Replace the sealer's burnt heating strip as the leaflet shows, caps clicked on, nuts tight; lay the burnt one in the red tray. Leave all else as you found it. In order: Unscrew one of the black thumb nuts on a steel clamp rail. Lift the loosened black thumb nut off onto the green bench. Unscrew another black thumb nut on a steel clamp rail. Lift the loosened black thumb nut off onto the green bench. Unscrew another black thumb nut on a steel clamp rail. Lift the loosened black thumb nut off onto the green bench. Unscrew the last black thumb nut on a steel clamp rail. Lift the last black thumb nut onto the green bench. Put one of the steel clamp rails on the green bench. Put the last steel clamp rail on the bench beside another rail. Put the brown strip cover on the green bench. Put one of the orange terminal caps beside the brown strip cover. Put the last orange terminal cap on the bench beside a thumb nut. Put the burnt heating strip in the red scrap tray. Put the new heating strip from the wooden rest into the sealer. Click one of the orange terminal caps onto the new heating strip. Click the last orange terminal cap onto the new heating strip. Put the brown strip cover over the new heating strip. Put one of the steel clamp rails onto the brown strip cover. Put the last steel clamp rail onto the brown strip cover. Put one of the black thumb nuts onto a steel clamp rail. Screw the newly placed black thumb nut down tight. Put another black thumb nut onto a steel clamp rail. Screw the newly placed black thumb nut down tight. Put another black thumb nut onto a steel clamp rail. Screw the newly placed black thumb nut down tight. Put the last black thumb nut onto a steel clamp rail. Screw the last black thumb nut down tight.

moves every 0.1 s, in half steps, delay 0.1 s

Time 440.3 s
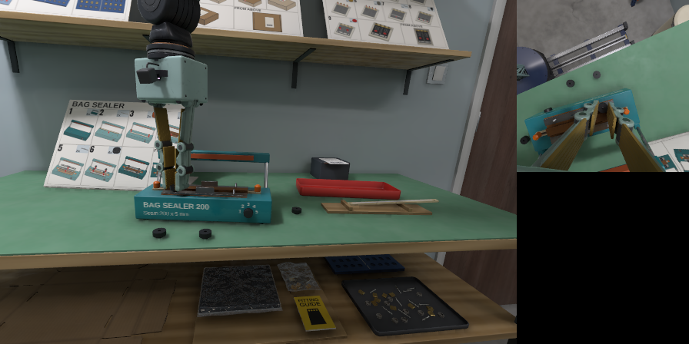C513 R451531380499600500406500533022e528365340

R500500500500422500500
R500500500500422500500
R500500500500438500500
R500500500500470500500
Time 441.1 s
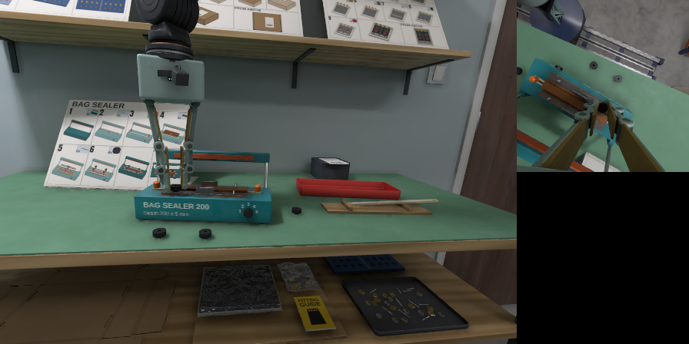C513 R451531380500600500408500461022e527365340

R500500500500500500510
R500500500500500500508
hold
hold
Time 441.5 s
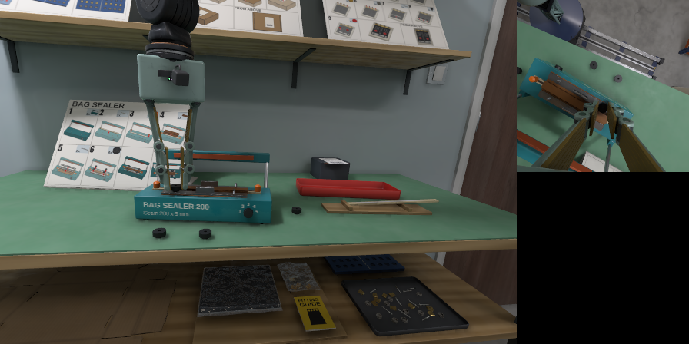C513 R451531380500600500408500461028e527365340

hold
hold
R500500500500518500500
R500500500500550500500
R500500500500572500500
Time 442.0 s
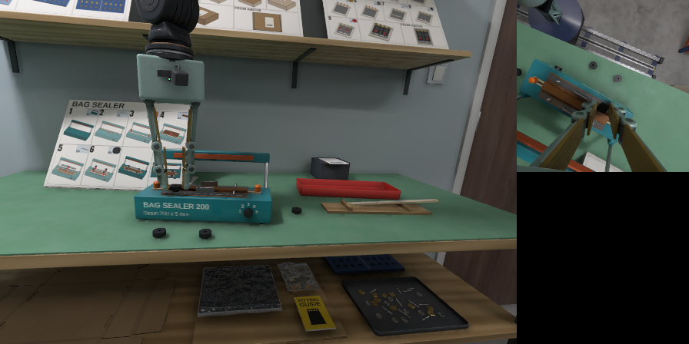C513 R451531380500600500406500466031e527365340

R500500500500580500500
R500500500500580500500
R500500500500580500500
R500500500500580500500
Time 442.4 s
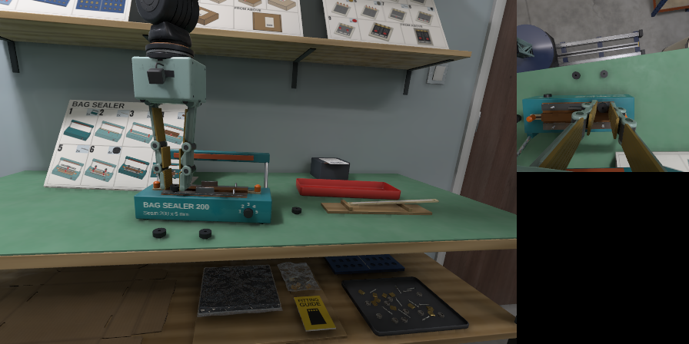C513 R451531380500600500403500523031e527365340

R500500500500580500500
R500500500500580500500
R500500500500580500500
R500500500500578500500
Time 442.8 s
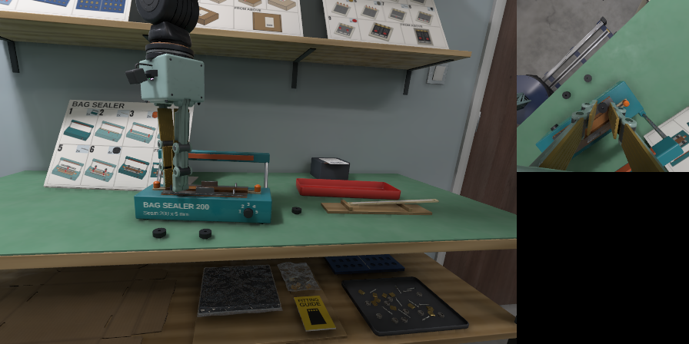C513 R451530380500600500433500574031e527365340

R500500500500578500500
R500500500500580500500
R500500500500580500500
R500500500500578500500
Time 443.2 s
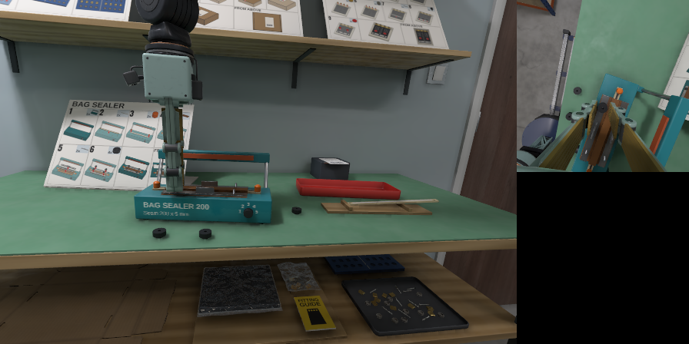C513 R451530380500600500487500599031e527365340

R500500500500578500500
R500500500499580502500
R500500500499580502500
R500500500500578500500
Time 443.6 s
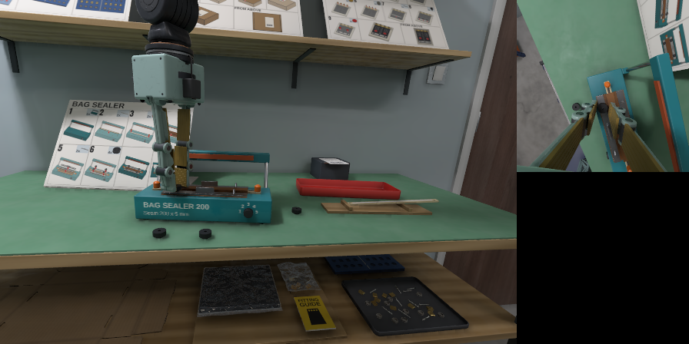C513 R451531380500600500546500589031e527365340

R500500500500578500500
R500500500500580500500
R500500500500580500500
R498500499500580500500
